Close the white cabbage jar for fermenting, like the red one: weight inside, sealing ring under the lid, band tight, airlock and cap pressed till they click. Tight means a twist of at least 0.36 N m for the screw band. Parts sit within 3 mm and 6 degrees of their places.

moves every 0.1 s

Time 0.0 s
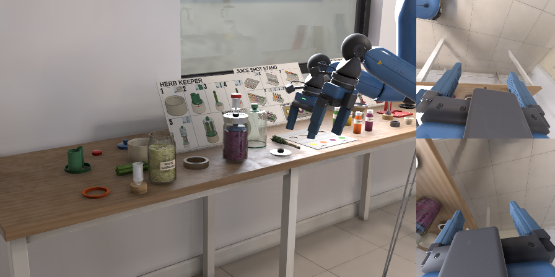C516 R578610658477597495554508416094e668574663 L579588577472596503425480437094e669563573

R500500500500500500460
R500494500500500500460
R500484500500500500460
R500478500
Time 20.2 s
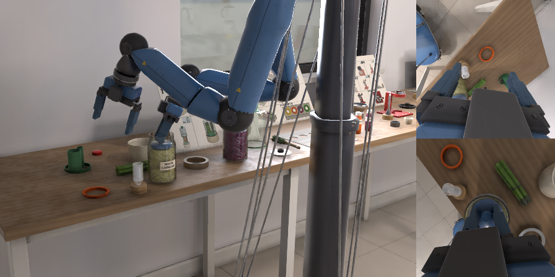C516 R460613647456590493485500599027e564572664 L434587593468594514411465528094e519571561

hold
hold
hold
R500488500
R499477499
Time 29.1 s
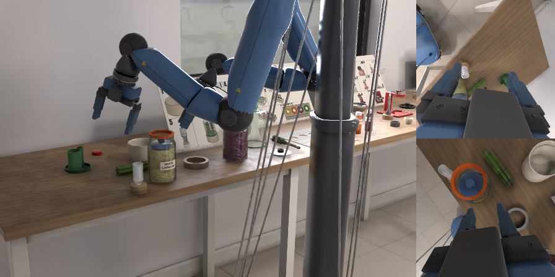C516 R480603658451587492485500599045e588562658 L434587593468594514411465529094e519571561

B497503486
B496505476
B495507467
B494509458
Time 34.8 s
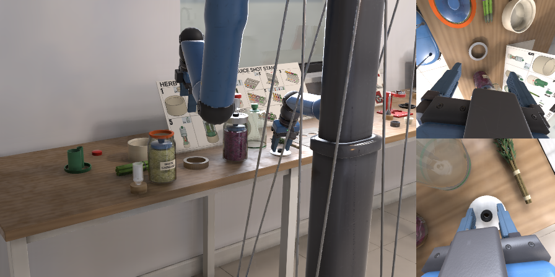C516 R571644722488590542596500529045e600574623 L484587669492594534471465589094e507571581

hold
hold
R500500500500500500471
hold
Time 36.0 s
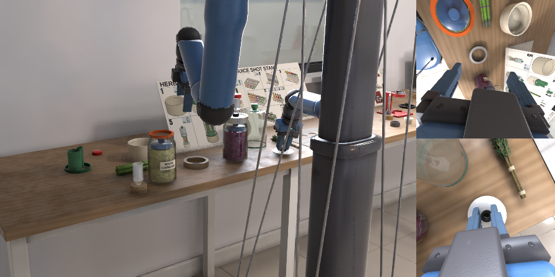C516 R574641719488590542596500527022e602574618 L479586665490593534478464591094e506571579

R503473454500498500500 L460488467500512511500
R490471449500492500500 L456487464500513512500
R477471452500487500500 L455487464498513513500
R468472456500484500500 L455487466497512513500
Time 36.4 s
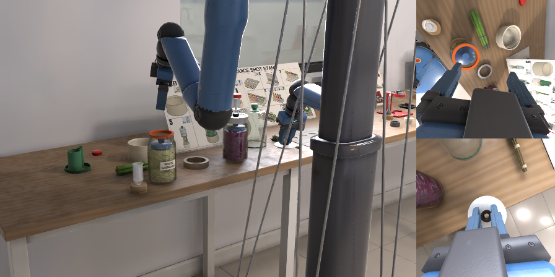C516 R570628698484590541593499537022e609572601 L461580650481591537502463593094e505573572

R462473459500482501500 L455488466496511513500
R458475461499480501500 L455488466494511514500
R456476462499478500500 L454487465493511514500
R453476463499478500500 L454487464493511514500
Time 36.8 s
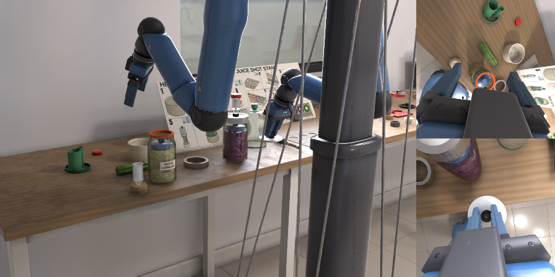C516 R553617681473590534578499562022e618570599 L441575635469589534525473593094e502573570

R451476464499478501500 L454487464492511513500
R449477466500479501500 L455487465491510513500
R448479468500480500500 L457488466490510512500
R447480470499481500500 L463490472491509510500
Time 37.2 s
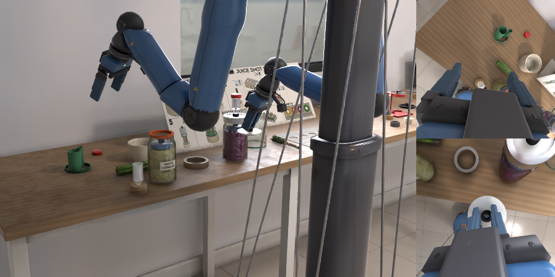C516 R532607665464590525556499583022e618572609 L422569619458586529544491590094e496572569

R446481472499482501500 L473493480493506507500
R445482473499484501500 L485495489496503504500
R443483475499486500500
R442484478500488500500
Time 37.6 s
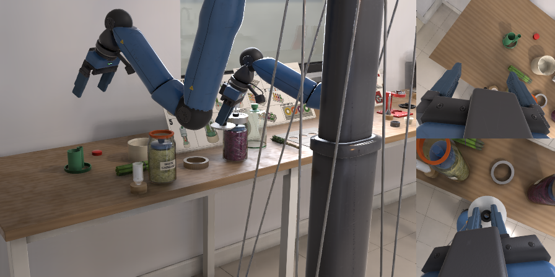C516 R508599654459590515535500594022e602575619 L414567613454585526549500587094e493571569

R441486480500490501500
R440490484499492501500
R439493489499493500500
R439499497500495500500
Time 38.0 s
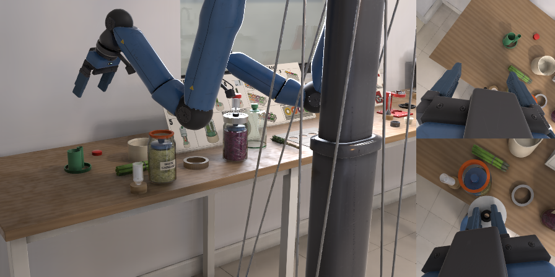C516 R482595647458590509523500597022e579572625 L415567613454585526549500587094e493571569

R441504503
R453508509
R468509512500501501500
R484506509
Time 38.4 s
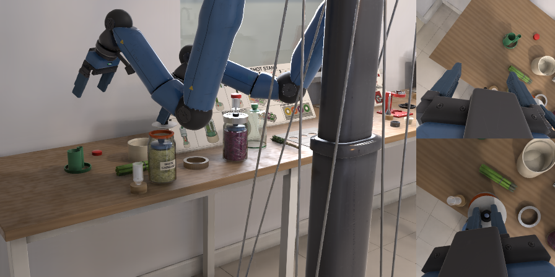C516 R462598650458590509521500598022e563565628 L414567613454585526549500587094e493571569

R495502504
hold
R500499500
hold
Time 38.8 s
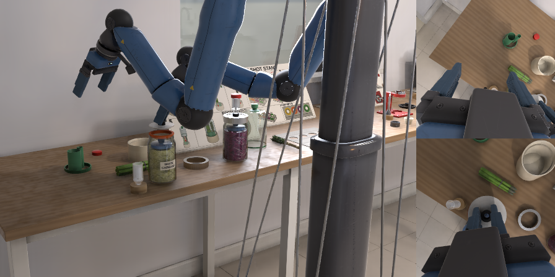C516 R461599651457590509522500598022e562565628 L415567613454585526549500587094e493571569

hold
R500502497
R500504494
R500505494
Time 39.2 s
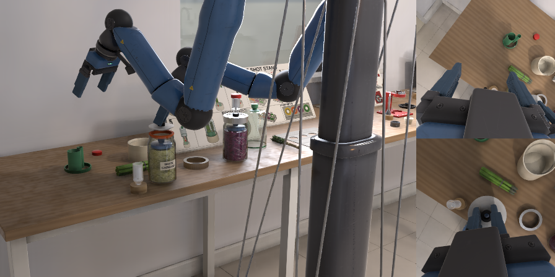C516 R461600650457590509522500598022e562565628 L414567613454585526549500587094e493571569

R500505495
R500507497
R500509499
R500508500
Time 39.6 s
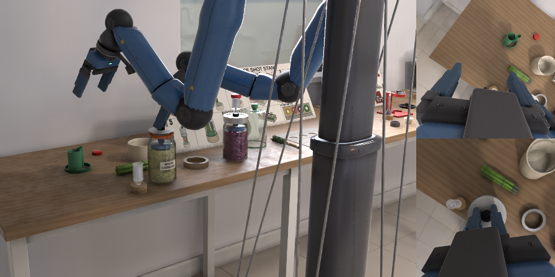C516 R460603648457590509522500598022e562565627 L415567613454585526549500587094e493571569

R501505500500500500510 L500500500
R501503500
hold
hold
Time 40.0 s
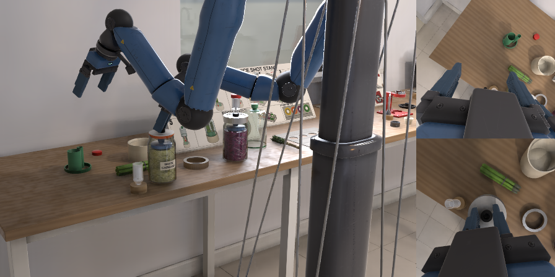C516 R461604648457590509522500598032e563565627 L415567613454585526549500587094e493571569

hold
hold
hold
hold
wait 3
